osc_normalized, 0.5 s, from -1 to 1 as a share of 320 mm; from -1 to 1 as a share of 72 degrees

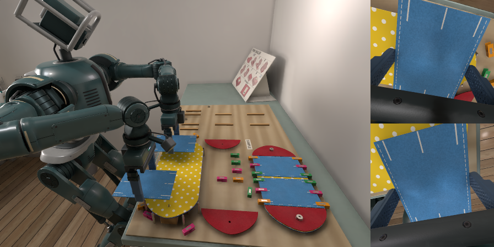R 402 -328 102, 0 0 -100, 0 -100 0, 109. L 441 -122 103, 0 0 -100, 0 100 0, 109. Base. Camera 593 -743 494, -15 88 -45, 99 13 -7

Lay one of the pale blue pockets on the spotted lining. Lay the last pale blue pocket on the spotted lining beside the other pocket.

[0.000, 0.000, 0.000, 0.000, 0.000, 0.000, -0.86, 0.000, 0.000, 0.000, 0.000, 0.000, 0.000, -0.86, 0.137, -0.175, 0.001]
